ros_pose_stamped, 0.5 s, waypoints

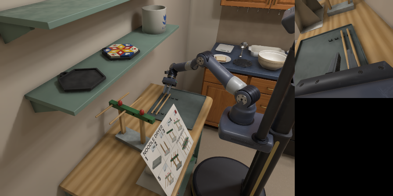R 624 -100 946, 0 82 -58, 100 -1 -1, 22. Base. Camera 142 1182 1865, 37 -73 -58, -90 -44 -2
pose: {position: {x: 0.6237, y: -0.1003, z: 0.9464}, orientation: {x: -0.631, y: -0.626, z: -0.324, w: 0.325}}
gripper: {position: 0.0222}
base: {forward: 0.0000, left: 0.0000, turn_left: 0.000}

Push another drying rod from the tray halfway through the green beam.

pose: {position: {x: 0.6225, y: -0.0974, z: 0.8735}, orientation: {x: -0.630, y: -0.628, z: -0.323, w: 0.322}}
gripper: {position: 0.0215}
base: {forward: 0.0000, left: 0.0001, turn_left: 0.000}
